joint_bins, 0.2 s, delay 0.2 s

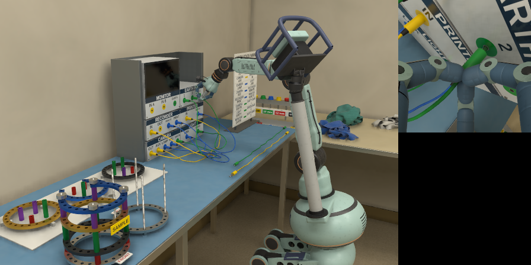R joints 4 -6 81 4 48 58, 589 -28 232, 67 -1 -74, 33 -89 31, 1, tips 0 -9 133, 5 3 130, -8 6 133. Torso joints 34. Base. Camera -363 1648 606, 47 -84 -28, -87 -49 0

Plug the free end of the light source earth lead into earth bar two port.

128 128 128 128 128 128 0 128 129 127 126 127 126 130 127 126 128 128 128 128
